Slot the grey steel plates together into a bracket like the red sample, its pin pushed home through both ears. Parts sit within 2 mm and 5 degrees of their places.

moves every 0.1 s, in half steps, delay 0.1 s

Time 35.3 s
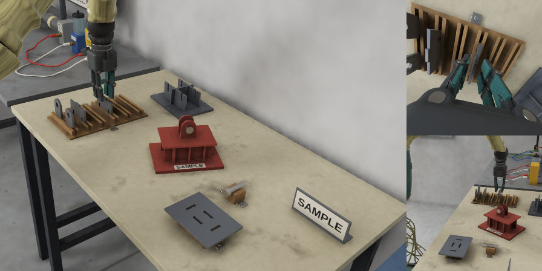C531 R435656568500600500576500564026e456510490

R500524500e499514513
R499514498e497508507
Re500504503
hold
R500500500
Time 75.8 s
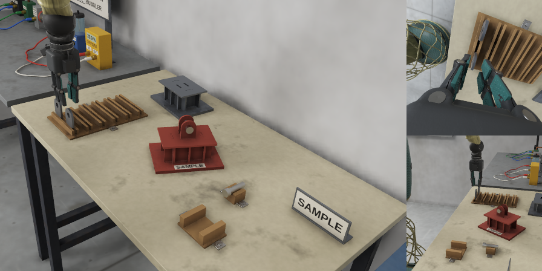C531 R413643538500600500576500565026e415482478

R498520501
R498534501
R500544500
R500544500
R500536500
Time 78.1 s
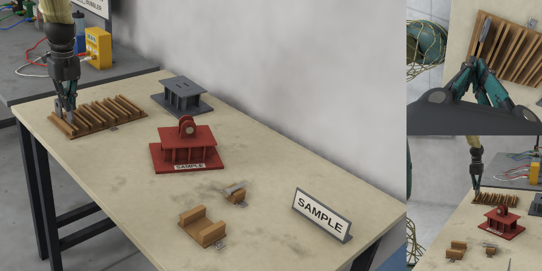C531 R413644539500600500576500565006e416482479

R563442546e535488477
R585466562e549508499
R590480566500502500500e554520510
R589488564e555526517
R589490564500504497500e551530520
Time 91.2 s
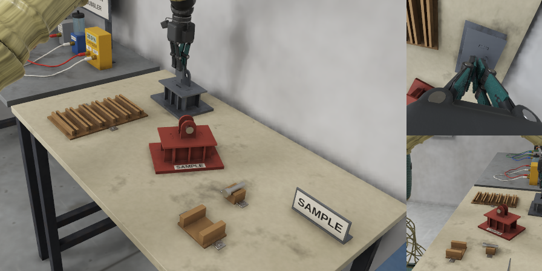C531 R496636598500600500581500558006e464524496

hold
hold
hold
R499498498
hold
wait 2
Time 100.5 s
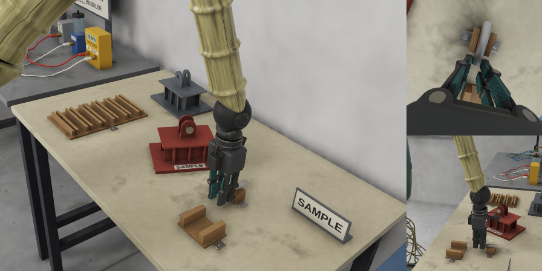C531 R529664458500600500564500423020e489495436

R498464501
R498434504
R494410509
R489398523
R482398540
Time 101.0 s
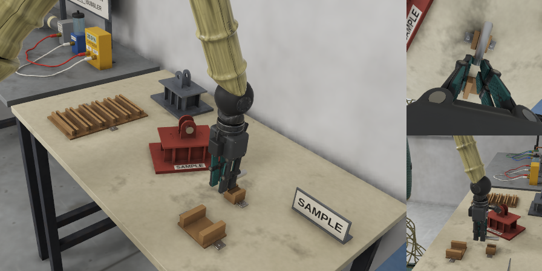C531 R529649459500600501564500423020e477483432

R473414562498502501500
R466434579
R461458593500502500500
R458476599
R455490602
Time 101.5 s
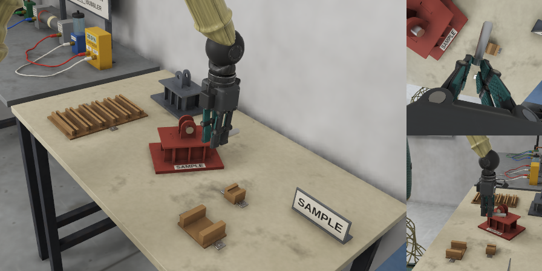C531 R519630481500600500563500422020e460476442

R455498604502502499500
R455500604
R455500604
R455498602501502502500
R456498603
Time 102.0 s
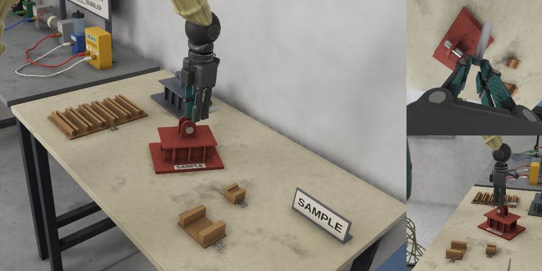C531 R508630506500600499562499422020e450479459

R456500603
R455500604502502499500
R455500602
R455498602502502499500
R455498602503502500500
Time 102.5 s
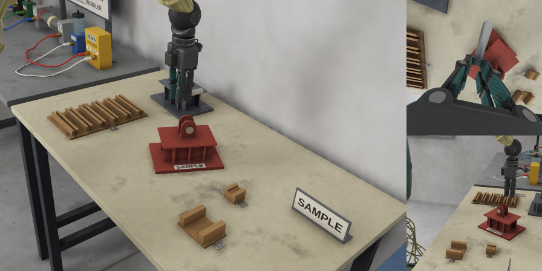C531 R495630537500600499560499420020e439486475

R456498603
R455500602
R455502602500502500500
R456506603
R457512601502502499500e467548556
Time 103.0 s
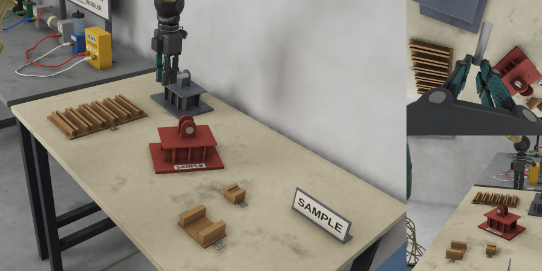C531 R485630562500600499559499419020e430496490

R461526590e472550553
R466538576503502500500
R478546551
R490546524
R497536507
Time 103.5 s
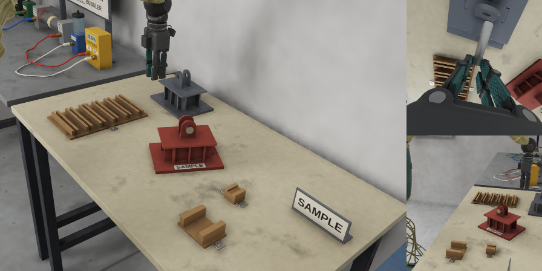C531 R476641582500600500558500419020e427509502

R500522500
R499510498
hold
hold
hold
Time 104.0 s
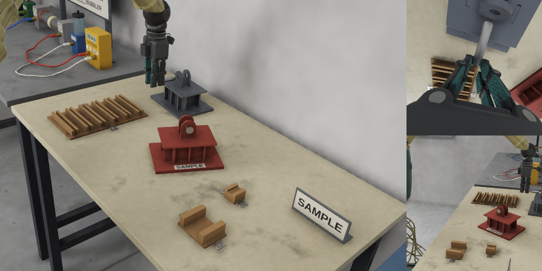C531 R476644582500600500558500419020e428511503

hold
hold
R500498500
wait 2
R504498502
R509498506502502499500
R510498507
R507498507500502500500
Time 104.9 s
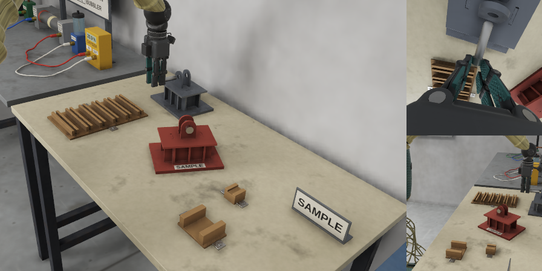C531 R478644583500600501557501418020e428511503

hold
hold
hold
R501500502
R504502502
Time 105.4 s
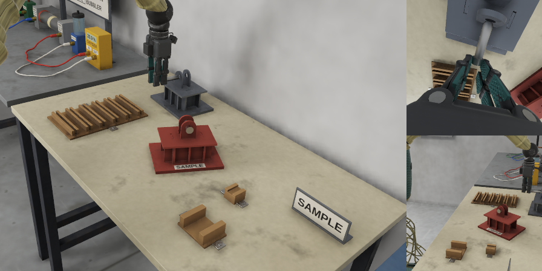C531 R479644584500600500557500418020e429512503

R505502504
R505500504
R505498504
R506498505
R506498505
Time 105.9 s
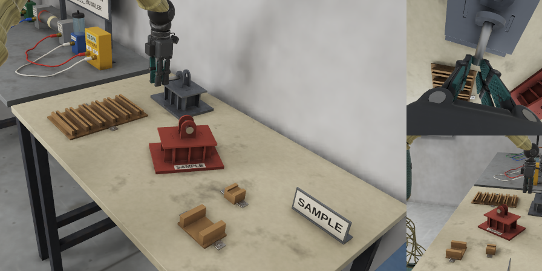C531 R480644585500600500557500418020e430513504

R505500504
hold
hold
R506498505
R515498511
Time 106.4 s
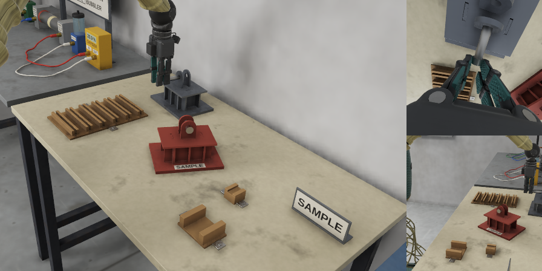C531 R481644586500600500557500418020e431514504

R519500513
R519500513
R518498514
R519500516
R521500515
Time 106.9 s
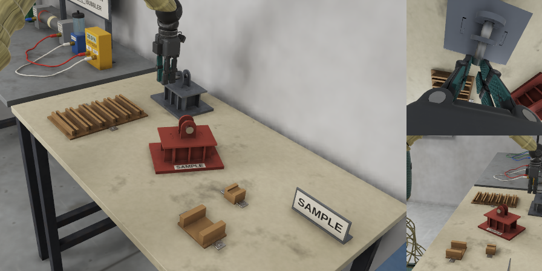C531 R487644590500600500557500418020e434518506

R519500513
R515500511
R511498509
R507498507
R506498505
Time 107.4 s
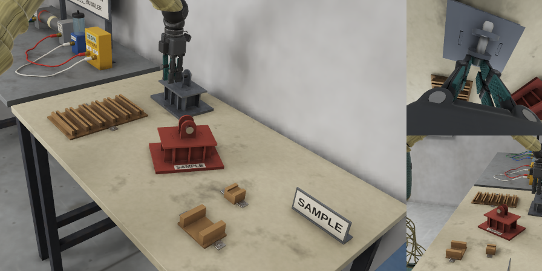C531 R491644592500600500557500418020e437521507

hold
hold
R500500500
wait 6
R500496500
R500494500
R497494500
R495496496
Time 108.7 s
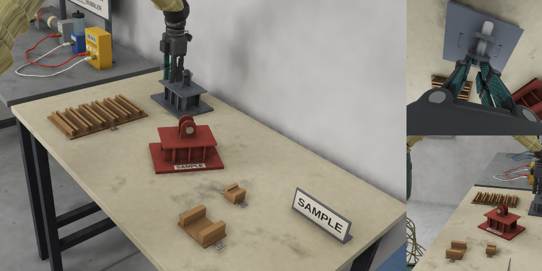C531 R491644593499600500557500418020e438521507

R495496496
hold
hold
R500498500
R500498500500500497515
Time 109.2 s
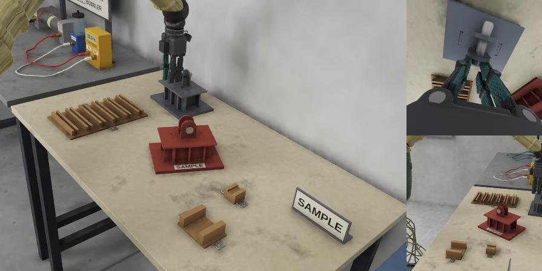C531 R490644592499600500557500418020e437521506

R497500500
R497500500500500500500
hold
R502498499
R498484497
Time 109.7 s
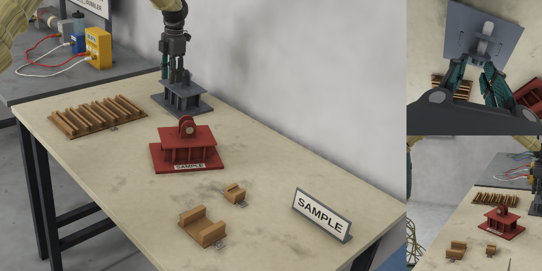C531 R490644592500600500557500418036e437521507

R495466496
R491442494
R487426492
R487426492
R491440494
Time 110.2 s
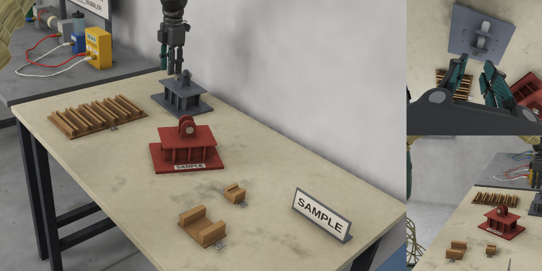C531 R488631591500600500557500418036e433511502

R495460496
R498476497
R499488498
hold
hold
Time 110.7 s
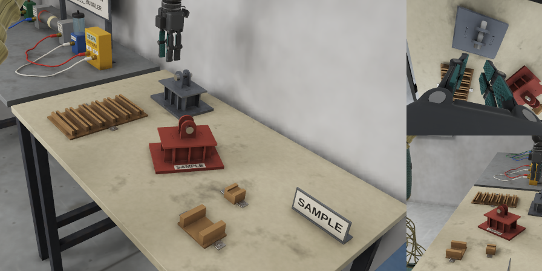C531 R487622590500600500557500418036e432508500

hold
hold
hold
hold
hold
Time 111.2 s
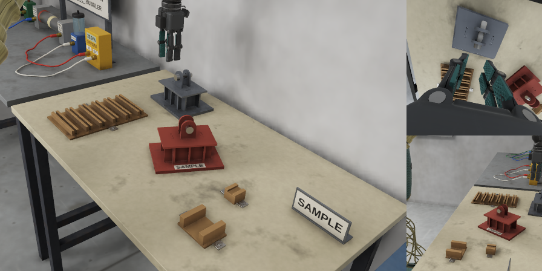C531 R487623590500600500557500418036e432508500

hold
hold
hold
hold
hold
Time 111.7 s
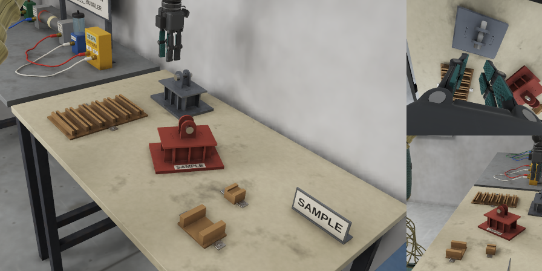C531 R487623590500600500557500418036e432508500

done
